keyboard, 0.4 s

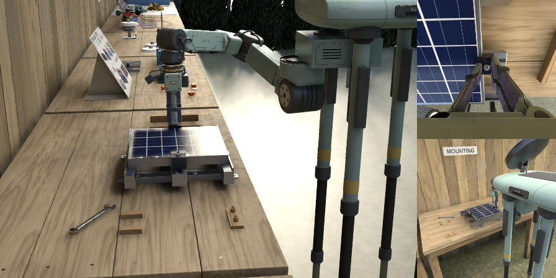R -112 491 1753, 1 100 0, -7 0 100, 19. Base. Camera 599, 0 31 95, 100 1 0

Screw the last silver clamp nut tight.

> q50
